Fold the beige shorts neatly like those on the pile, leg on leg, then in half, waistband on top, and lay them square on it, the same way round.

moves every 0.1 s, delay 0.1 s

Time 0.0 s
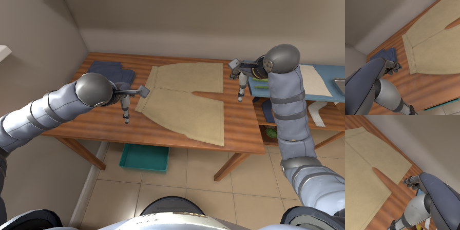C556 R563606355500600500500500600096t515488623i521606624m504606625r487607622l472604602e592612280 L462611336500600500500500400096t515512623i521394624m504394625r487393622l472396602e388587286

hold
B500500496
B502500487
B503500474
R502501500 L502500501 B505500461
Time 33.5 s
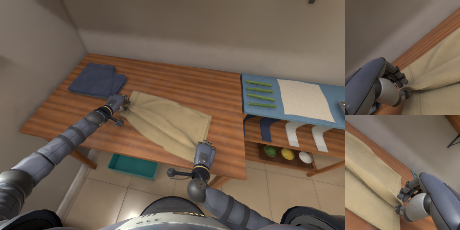C556 R532664315515587547527450582014t514530625i520558625m504561625r488560622l473562609e586627228 L440663379517587547470550419014t515470625i520441625m504440625r488440622l472438609e394609268

Rl500502500
Rt501498500i500505500m500504500r500504500l500504500 Lt500502500i501496500m500496500r500496500l500496500
Rt501496500i500505500m500505500r500505500l500505500 Lt500504500i500495500m500495500r500495500l500495500
hold
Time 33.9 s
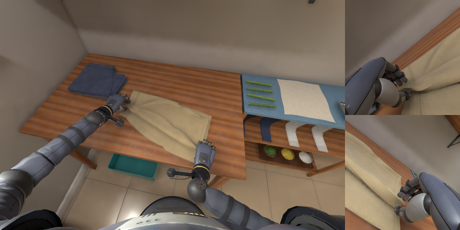C556 R532664315515587547527450582022t515529625i521565625m504565625r488565622l472568609e586627228 L440663379517587547470550419022t515472625i521435625m504435625r488435622l473432609e394609268

Rt500498500i500502500
Li500499500
hold
Rt500496500i500504500m500503500r500504500l500503500 Lt500503500i500497500m500497500r500497500l500497500
Rt500495500i500505500m500505500r500505500l500505500 Lt500505500i500495500m500495500r500495500l500495500
hold
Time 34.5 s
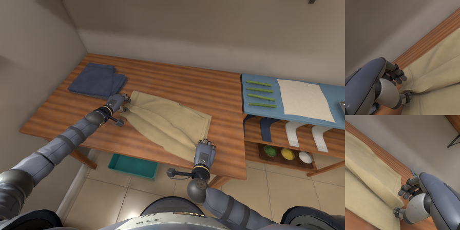C556 R532664315515587547527450582029t515525625i521569625m504569625r488569622l472571609e586627228 L440663379517587547470550419028t515475625i521431625m504431625r488431622l473429609e394610268

hold
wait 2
Rt500497500i500503500m500503500r500503500l500503500 Lt500503500i500497500m500497500r500497500l500497500
Rt500494500i500505500m500505500r500506500l500505500 Lt500505500i500495500m500495500r500495500l500495500
Rt500495500 Ll500495500
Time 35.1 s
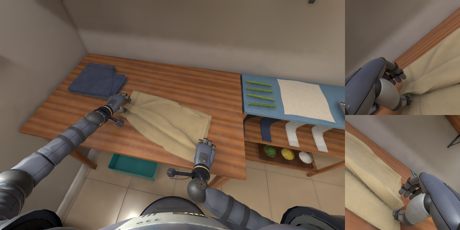C556 R532664315515587547527450582040t515520625i521574625m504575625r488575622l472577609e586627228 L440663379517587547470550419040t515481625i521425625m504425626r488425622l473423609e394610268

Ri500503500r500503500
Rl500501500
hold
Rt500498500i500502500m500502500r500502500l500503500 Lt501502500i500498500m500498500r500497500l500498500
hold
Rt500498500l500502500 Lm500498500
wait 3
R498496502498501501500t500498500i500502500m500502500r500502500l500502500 L503496499498501501500t500502500i500498500m500498500r500498500l500498500
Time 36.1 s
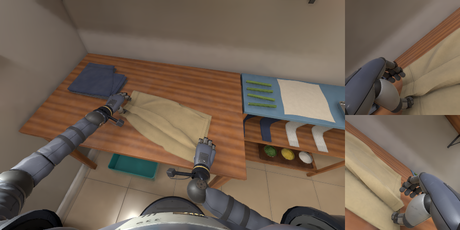C556 R532664315515587547527450582049t515515625i521579625m504579626r488580622l472582609e586627228 L440663379517587547470550419049t515485625i521421625m504421626r488420622l473418609e394610268

R496493505496501501500t500496500i500504500m500504500r500504500l500503500 L507493498496502502500t500504500i500496500m500497500r500497500l500497500
R494492507494502502500t500496500i500504500m500504500l500503500 L509492498495503503500t500504500i500496500m500496500r500496500l500496500
R492491507493502503500t500497500i500503500m500503500r500503500l500502500 L511492497494504504500t500503500i500497500
R491491508492501503500t500496500i500504500m500504500r500504500l501502500 L512491497493504504500t500505500i500496500m500496500r500496500
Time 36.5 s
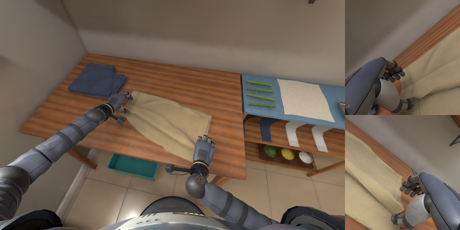C556 R530661317514590541530457585056t515511625i521583625m504583625r488583622l472585609e582629230 L443660378515590541466544417056t515488625i521417625m504418626r488417622l472415609e391605271

R491491508492501503500l501503500 L513491496492504504500l500497500
R492492509491503504500t500494500i500506500m500506500r500505500l500505499 L514492496491504505500t500506500i500494500m500494500r500495500l500495499
R491493510491503504500t500496500i500504500m500504500l500501500 L514493496491505505500i500496500l501498500
R490494510491502504500t500493500i500506500m500506500r500506500l500504499 L515494496491505505500t500506500i500494500m500493500r500494500l500495498
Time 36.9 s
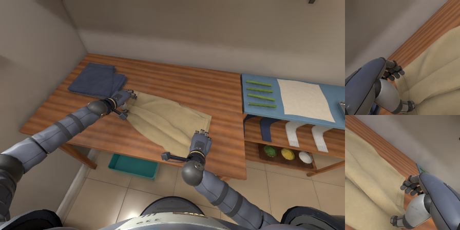C556 R526658320510595530534468588064t515507625i521587625m504587626r488587622l473589609e577631234 L448657376511595530459532415064t515493625i521413625m504414626r488413622l472411609e390600276

R489495510490502504500t500496500 L515496496490505505500
R490496511490503504500t500493500i500506500m500506500r500507500l500507497 L517497496490505505500t500507500i500494500m500494500r500493500l499494497
R490499510490502504500e482502519 L516498496491505505500i500495500m500496500
R490500509490502503500t500493500i500506500m500506500r500506500l500506497e484501519 L515500496491505505500t500506500i500494500m500494500r500494499l500493497
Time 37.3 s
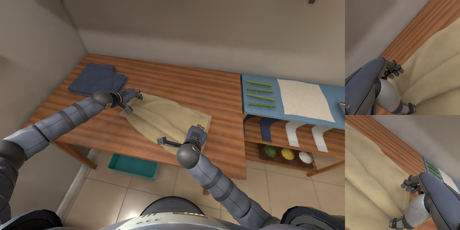C556 R521656325504599514540486591080t515499625i521594625m504594626r488595622l473594607e566633243 L455655374505599514449514415080t515501625i521406626m504406626r488405622l473408608e393594285

R491501510491502503500i500505500m500505500r500504500l499506497 L515502496491505505500t500505500i500495500m500495500r500495499l500493497
R491503510491502504500t501495500m500506500r500506500l499506497 L515503496491504505500t500505500i500495500m500494500r500494500l500493497
R491504509492502504500t501496499i500504500m500505500r500505500l499506497 L514504497492504504500t500504499i500496500m500495500r500495500l499493497
R492504508493502503500t500496499i500504500m500505500r500505500l499506497 L513505497493504504500t500504499i500496499m500495500r500496500l499495497
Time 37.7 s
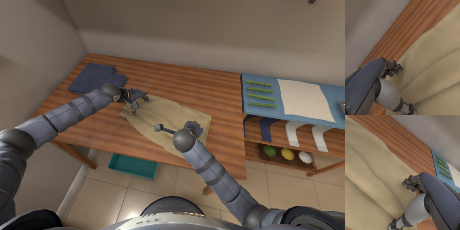C556 R517657328499600499543501590092t515493624i521600625m504601626r488601622l473596606e559632250 L461657371498600500443499418094t515507624i521398625m504399626r487398622l473401605e399593292

R493504507493502502500t500496499i500504499l499506497 L511505497493503504500t500504499i500497499m500496500r500496500l499496498e513496513
R494505506494502502500t500497499i500503499m500503500r500503500l499506497 L510504498494503503500t500503499l499496498e511496511
R495505505495501502500i500503499 L508505498495503502500e510498508
R497506502 L505506498l500498499
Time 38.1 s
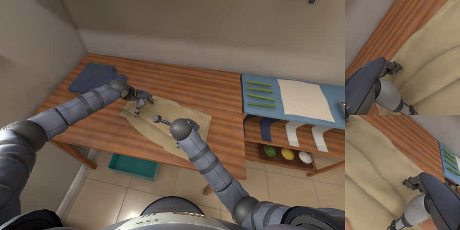C556 R513659331495599489545512589096t515489623i521604625m504605626r487606622l472602604e554632255 L466659370492599491439488422096t515511623i521395624m504394626r487393622l472396603e404592297

R499506501 L502506499
R500508500500501500500 L499509500
R500509500 L500509500
R501509500 L500509500
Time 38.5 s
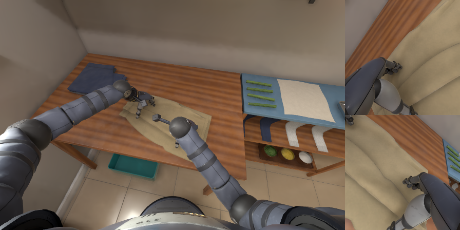C556 R513662332494599488545514588096t515488623i521606624m503606626r487607622l472604602e553632254 L466662370492599489439486422096t515512623i521395624m504394626r487393622l472395602e406593297

R501508500 L500507500
L501504500
hold
hold
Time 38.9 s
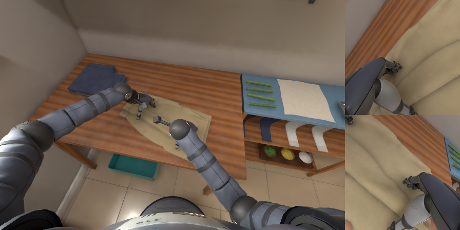C556 R513665332494599488546514588096t515488623i521606624m503606626r487607622l472604602e554632254 L467665370492599489439487422096t515512623i521395624m504394626r487393622l472395602e406594297

hold
R498500497 L498500497
R497500495 L496500495
R495500493 L495499493
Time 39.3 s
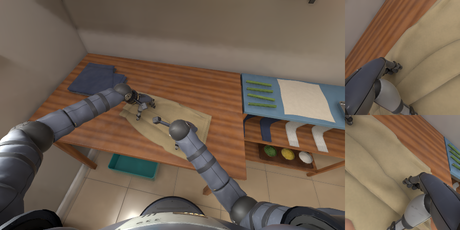C556 R512665331494599488546514588096t515488623i521606624m503606626r487607622l472604602e554632253 L466665369492599489439487422096t515512623i521395624m504394626r487393622l472395602e406594296

R494500492 L495499492
R494500491 L494500491
R494500490500499501500 L493500491
R493500489 L493500490
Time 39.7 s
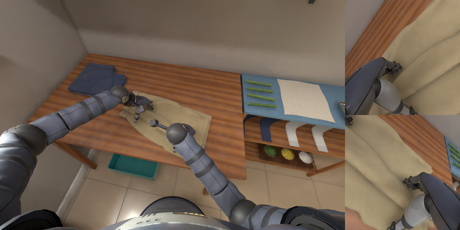C556 R510665327494599488545514588096t515488623i521606624m503606626r487607622l472604602e553632250 L463665365492599490439487422096t515512623i521395624m504394626r487393622l472395602e401594293

R493500489500500500500 L493500489
R492500489 L493500489
R492500489 L493500489500500501500
R493500490 L493500489
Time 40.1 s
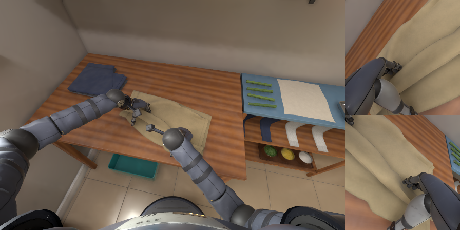C556 R507665322494599488545514588096t515488623i521606624m503606626r487607622l472604602e551633248 L460665361492599490439487422096t515512623i521395624m504394626r487393622l472395602e398594290

R493500489 L493500489
R493500489e502501498 L493500490
R494500490e505500502 L494500490
R495499492e505500503 L494500491
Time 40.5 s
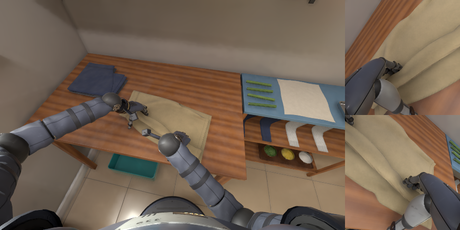C556 R503665317494599488545514588096t515488623i521606624m503606626r487607622l472604602e552633246 L457665355491599490439486422096t515512623i521395624m504394626r487393622l472395602e393593286

R495500492e504500502 L495500492
R495500493e502500500 L495500493
R496500494 L496500494
R498500496
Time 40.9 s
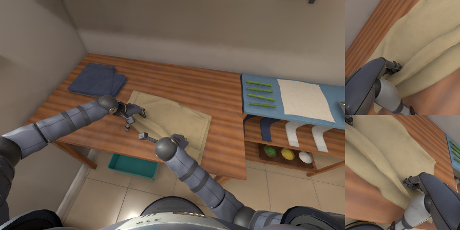C556 R501665315494599488545514588096t515488623i521606624m503606626r487607622l472604602e552633246 L455665353491599490439486422096t515512623i521395624m504394626r487393622l472395602e390593284

L499500499
R500500500 L500500500
hold
hold
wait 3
